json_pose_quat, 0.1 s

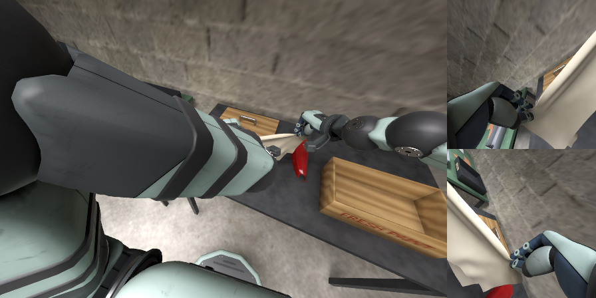R 543 -131 284, 32 12 -94, 86 37 35, 0, tips 13 31 105, 21 38 104, 4 39 104, -10 38 103. L 457 77 282, 32 15 -94, -86 -37 -35, 0, tips 12 -28 105, 21 -40 105, 3 -41 107, -10 -38 102. Base. Camera 129 18 622, 63 16 -76, 25 -97 0
{"right": {"position": [0.543, -0.131, 0.284], "rotation": [0.102, 0.545, 0.820, 0.143], "gripper": 0.000, "thumb": [0.013, 0.031, 0.105], "index": [0.021, 0.038, 0.104], "middle": [0.004, 0.039, 0.104], "ring": [-0.010, 0.038, 0.103]}, "left": {"position": [0.457, 0.077, 0.282], "rotation": [0.151, -0.822, 0.542, -0.093], "gripper": 0.000, "thumb": [0.012, -0.028, 0.105], "index": [0.021, -0.040, 0.105], "middle": [0.003, -0.041, 0.107], "ring": [-0.010, -0.038, 0.102]}, "base": [0.000, 0.000, 0.000]}

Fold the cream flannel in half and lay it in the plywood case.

{"right": {"position": [0.543, -0.132, 0.284], "rotation": [0.102, 0.545, 0.820, 0.144], "thumb": [0.015, 0.047, 0.099], "index": [0.016, 0.030, 0.100], "middle": [0.004, 0.036, 0.103]}, "left": {"position": [0.456, 0.077, 0.282], "rotation": [0.152, -0.821, 0.542, -0.093], "thumb": [0.014, -0.046, 0.099], "index": [0.017, -0.031, 0.101], "middle": [0.004, -0.035, 0.103]}}
